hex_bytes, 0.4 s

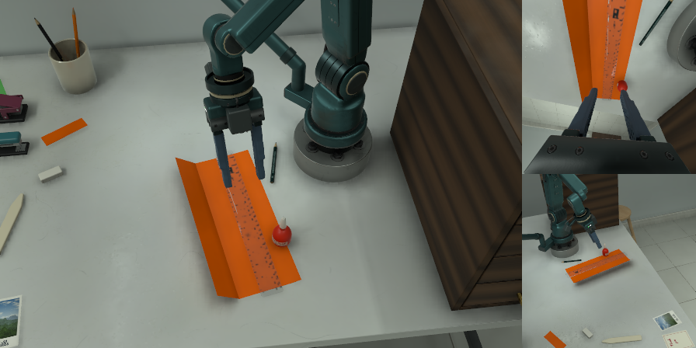R -34 674 538, 9 95 -29, 96 0 30, 43. Camera 799, -1 78 62, 100 1 0

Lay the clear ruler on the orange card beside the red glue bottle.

done
